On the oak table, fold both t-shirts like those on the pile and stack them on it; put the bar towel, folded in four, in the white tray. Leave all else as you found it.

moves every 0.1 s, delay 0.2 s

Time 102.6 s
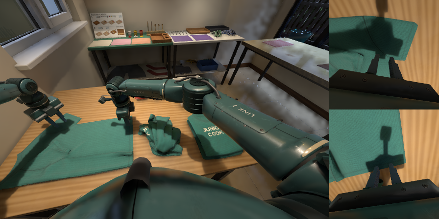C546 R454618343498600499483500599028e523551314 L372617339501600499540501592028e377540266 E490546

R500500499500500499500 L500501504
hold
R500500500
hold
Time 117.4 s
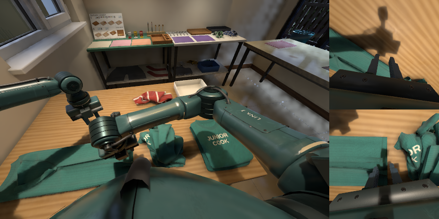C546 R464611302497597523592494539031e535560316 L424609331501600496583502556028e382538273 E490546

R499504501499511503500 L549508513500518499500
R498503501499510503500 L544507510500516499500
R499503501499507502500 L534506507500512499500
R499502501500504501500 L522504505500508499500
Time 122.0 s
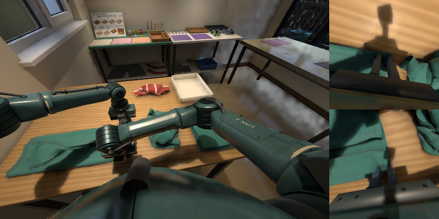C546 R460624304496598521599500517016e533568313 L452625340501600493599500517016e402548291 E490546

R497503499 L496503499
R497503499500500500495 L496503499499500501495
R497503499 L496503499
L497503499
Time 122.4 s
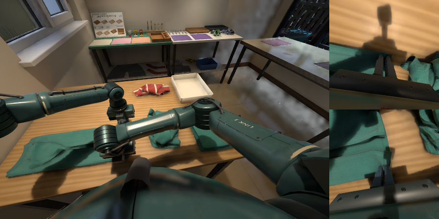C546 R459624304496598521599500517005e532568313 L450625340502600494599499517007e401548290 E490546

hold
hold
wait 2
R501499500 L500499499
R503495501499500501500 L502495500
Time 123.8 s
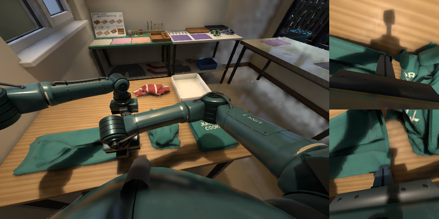C546 R464615304492598520598505518003e539565316 L455616340497600493598505517002e405543293 E490546

L500500500
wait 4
L500500501
hold
hold
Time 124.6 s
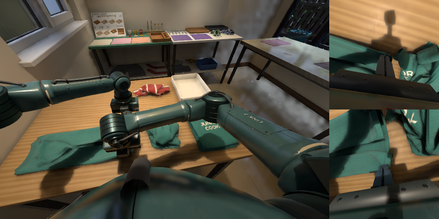C546 R464614304492598520598505518003e539564316 L456615340496600492598505517002e406542293 E490546

hold
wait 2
R504495499500500501500 L503495502
R508488498500500502500 L507489504499500501500
R512482498499500503500 L511482507499500503500
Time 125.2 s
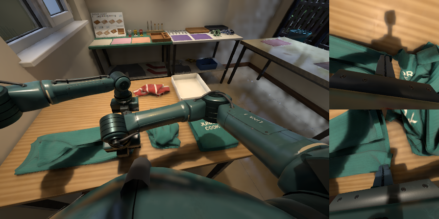C546 R464614304492598520598505518003e539564316 L456615340496600492598505517002e406542294 E490546

R515478498499500503500 L514477508500500504500
R517476499499500503500 L516475506500500503500
R517475501499500502500 L517476504499500503500
R517475503499499502500 L517476504499500503500e520486507
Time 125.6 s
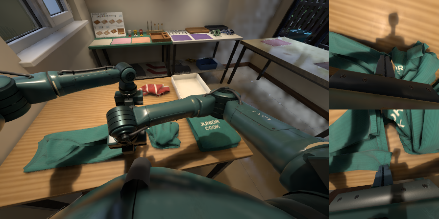C546 R470605303487597519598509518003e545562318 L461606343492599492598509517002e412539296 E490546

R518476503500499502500 L518476503e519484506
R518476503500500502500 L518476503500500502500
R518476503499500502500 L518476503500500503500
R519477504499500502500e521485502 L519476503
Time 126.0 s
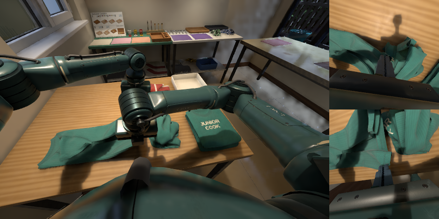C546 R478594304484597519597513519003e554557320 L469595345489599491598513517002e420532299 E490546

R519477504e524475504 L519477503500501502500
R519477503500500501500e522476502 L519477504
R520478503 L520478503500500501500
R520478504499500501500 L520478503
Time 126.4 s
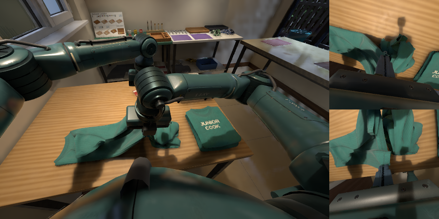C546 R486583306481597518597515519003e563550321 L477584346485598490597516516002e429527301 E490546

R520479504 L519479503500500501500
R516483503 L516483503
R511488502 L512488502
R506494501 L506494501
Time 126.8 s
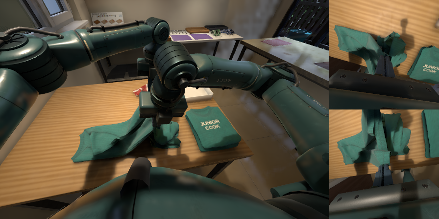C546 R495574307480596517597517519003e572544321 L486575348484598490597517516002e439523302 E490546

R502498501
hold
R499500500500500501500
hold
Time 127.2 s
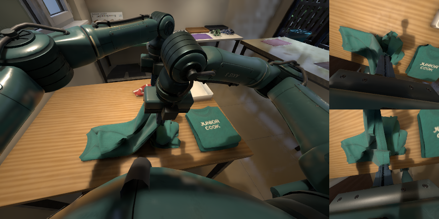C546 R497572308480596517597517519003e575543320 L488573348484598490597517516002e443522301 E490546

hold
hold
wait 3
R496502500500500499500e494495501 L496502501500500499500
R491505500500500497500e488490503 L491505501500500498500
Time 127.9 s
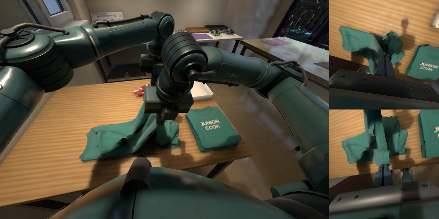C546 R497572308479596517597517519003e576543320 L488573348484598490597517516002e443522301 E490546

R486508500501500496500e482488505 L485508501501500496500
R484511499501500495500e477492505 L483510501501500495500e475506499
R485509500501501496500 L485508501500500495500e477504498
R489505500501501497500 L489505501501500497500e484502499
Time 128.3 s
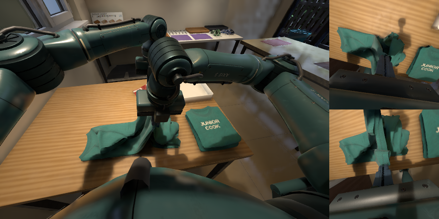C546 R493574308484597518597512519003e571538321 L483575349489599491598513516002e437522302 E490546

R495504499 L495504501e493501499
hold
L500500500
hold
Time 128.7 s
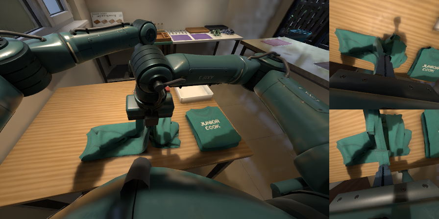C546 R489577308488597519598508518003e564539322 L480578349492599492598509516002e431524301 E490546

hold
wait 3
B500503500
B500510500
B500517500
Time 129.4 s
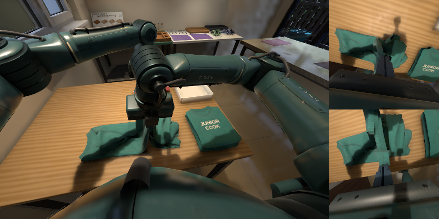C546 R489577308488597519598508518003e564539322 L480578349492599492598509516002e430524301 E490546

B500523500
B500528500
B500531500
B500533500
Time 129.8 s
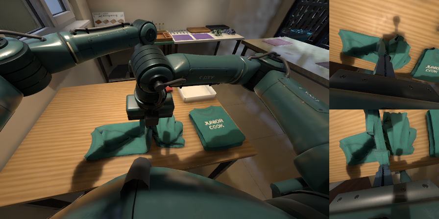C546 R489577308488597519598508518003e564539322 L480578349492599492598509516002e430524301 E490546

B500533500
B500531500
B500527500
B500521500
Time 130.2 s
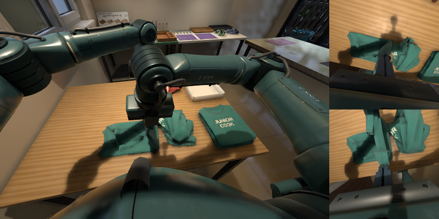C546 R489577308488597519598508518003e564539322 L480578349492599492598509516002e430524301 E490546

B500515500
B500508500
hold
hold
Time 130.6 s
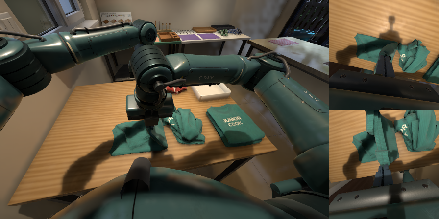C546 R489577308488597519598508518003e564539322 L480578349492599492598509516002e431524301 E490546

B500500500
hold
hold
hold
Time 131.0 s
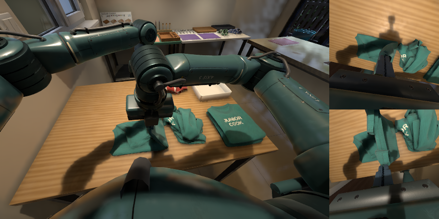C546 R489577308488597519598508518003e563539322 L480578349492599492598509516002e430524301 E490546

hold
hold
hold
R496504500500500499500 L496504500500500499500
R491509500 L491509500
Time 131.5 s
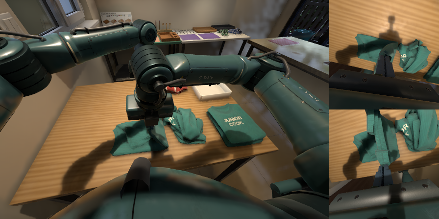C546 R489577308488597519598508518003e564539322 L480578349492599492598509516002e430524301 E490546

R486515499500500498500 L486515499500500497500
R484518499501500497500 L483518499501500496500
R482519499501500497500 L482519499501500497500
R481520498500500497500 L482519499500499497500
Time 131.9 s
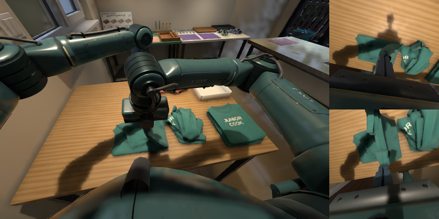C546 R485580308490598519598506518003e559540323 L476581349495600492598507516002e426527300 E490546

R482520497500501497500 L482520498500499496500
R482519497501501497500 L482520497501500496500
R482519496501500496500 L482519497501500496500
R482520496501500496500 L482519497501500496500e479509491
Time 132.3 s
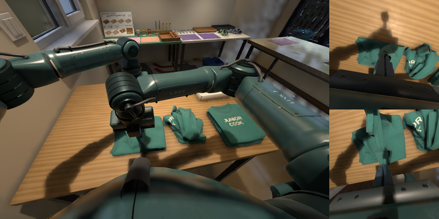C546 R477589307495598520599501517003e549543322 L468590348500600492598501517002e416532298 E490546

R482520497501500496500 L482519498501500495500e480509491
R482519497501500496500 L482519498501500495500e481509490
R483519496501501495500 L482520497501500496500
R483519496501501495500 L483519497501499496500
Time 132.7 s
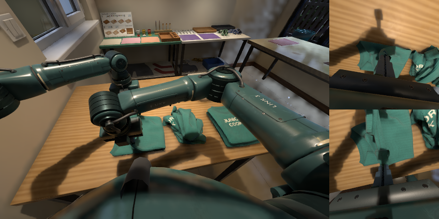C546 R469598306502598521598495517003e538547320 L460599347507600494598494517002e407537294 E490546

R483519496501500495500 L483519497501499495500
R482519497501500495500 L482520497501500494500
R482519497501501495500 L482519498501500494500
R483518497501501495500 L483518498501500494500
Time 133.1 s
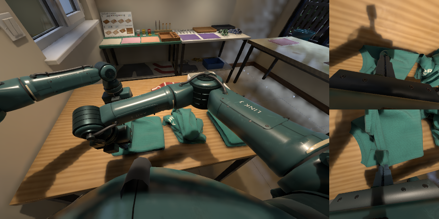C546 R461606304510597523598487516003e526549316 L452607345514599495598487518002e399542289 E490546

R487515497501500496500 L487515498501500496500
R491511497501500497500 L490511498501500497500
R495505499 L495506500
hold
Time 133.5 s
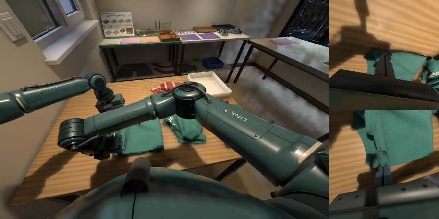C546 R454614303517596524597479515003e516552310 L445615344522598496596479518002e393547284 E490546

hold
R501500500
hold
hold
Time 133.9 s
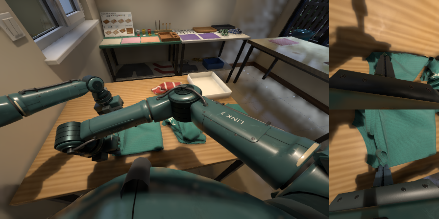C546 R453616303518595524596478514003e514553309 L444617344523597497596478517002e392548283 E490546

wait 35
R499502500500500499500 L499502499500500499500
R498504500 L498504499
R496507500500500498500 L497506499500500498500
R496508500500500498500 L496507498501500498500
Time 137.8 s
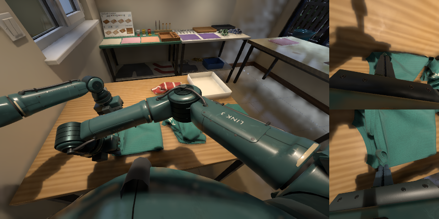C546 R453616303519595524596477514003e514553309 L444617343524597497596477517002e392548283 E490546

R496507500 L496507498501499498500
R497505501500500499510 L498506498500500499510
R498502501500500499505 L499503500500500499506
hold
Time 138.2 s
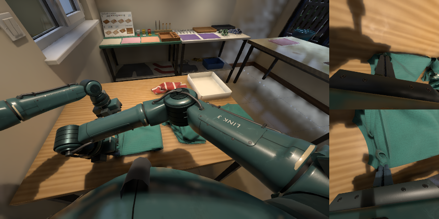C546 R451619303521595524596475514003e511554307 L442620343526596498595475518002e391550281 E490546

L500500500500500500500
L500500499
R500500500
R500500500500500500512 L500500500500500500512
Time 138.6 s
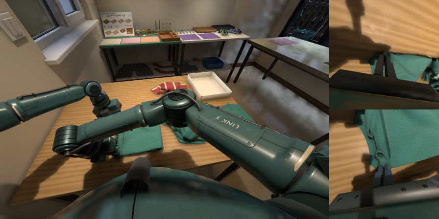C546 R451620303522595524596474514006e510555306 L442621343527596498595474517006e390551281 E490546

L500499500
R499499500500500500514 L499499500500500500514
L499499500
R499499499 L499499500
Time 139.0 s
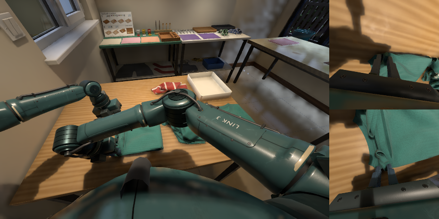C546 R451620303522595524596474514022e510555306 L442621343527596498595474517022e390550281 E490546

R496496499500500503500 L496496500499500503500
R493492499499500505503 L493492499499500505503e500490502
R493487499499499508500 L492487498499500508500e501485504
R493484499498499510506 L493484498498500510505
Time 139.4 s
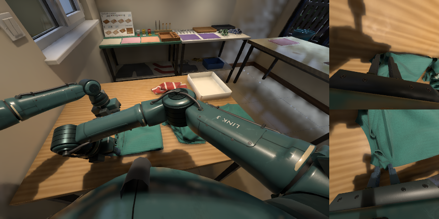C546 R449618303519595524596477514026e510554306 L441619343524597497596477518027e390550281 E490546

R496482499498499509500 L497482500498501509500
R500482500499499507505 L500482501499501508505
R504482500499499507500 L503482501499500507500
R507483500498499506500 L507483502499500507503
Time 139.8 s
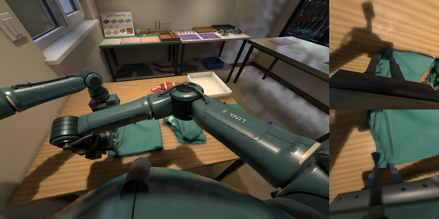C546 R447611302506597522598490516036e514552309 L438612342511599495598490517036e391544283 E490546

R508486500499500505500 L508486503499500506500
R507490500499500504500 L507490502499500504500
R504495500 L504495501
R501499500500500500503
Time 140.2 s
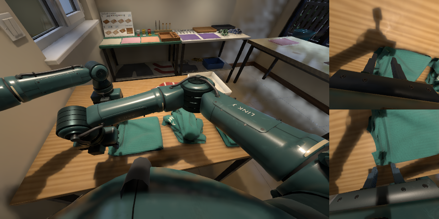C546 R450604302497598521599499517037e521550314 L441605343502600494598499517040e395539287 E490546

R500500500
hold
hold
hold
R505502502 L505501500
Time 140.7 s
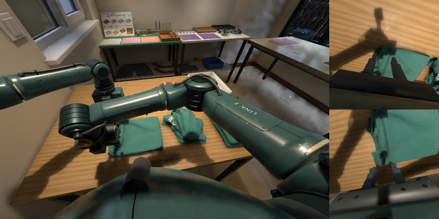C546 R451603302496598520599500517040e523549315 L442604343501600493598500517040e397538288 E490546

R511504504 L512503500
R517506505 L519506500
R521508506500500500503 L522509500500500500503
R521511506 L521511500e514503509
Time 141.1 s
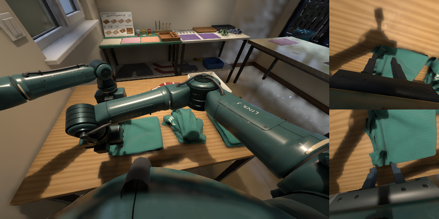C546 R454604303496598521599500517040e526550316 L445605343501600493598500517040e398539289 E490546

R519513506 L519512500
R516514505 L517513501
R514514503 L515515500
R511515503 L512516501
